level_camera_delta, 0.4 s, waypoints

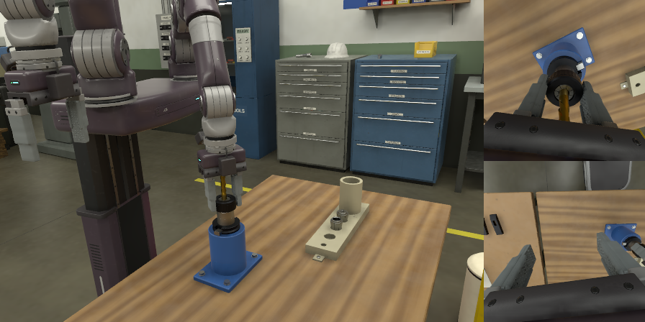R -316 164 608, 0 100 1, 39 -1 92, 94. L -55 361 775, 1 100 0, 93 0 38, 49. Base. Camera 538, -2 32 95, 100 5 0

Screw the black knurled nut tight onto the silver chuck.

R500500500 L500500500500512500490 B500500500
